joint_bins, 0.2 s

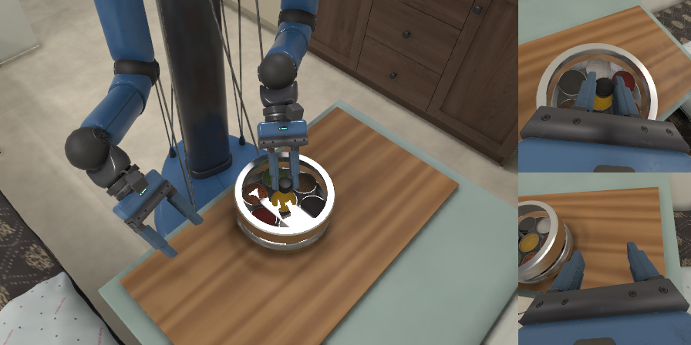R joints 31 -8 120 45 -83 125, 487 -279 901, 69 40 -60, 50 -87 0, 69. L joints -41 -6 118 -15 -63 -162, 476 -54 901, 73 -31 -61, -39 -92 0, 29. Torso joints 650. Camera 897 -353 1613, -53 30 -80, 48 88 1

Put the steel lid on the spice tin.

128 128 128 128 128 128 186 129 125 122 129 139 128 49 128
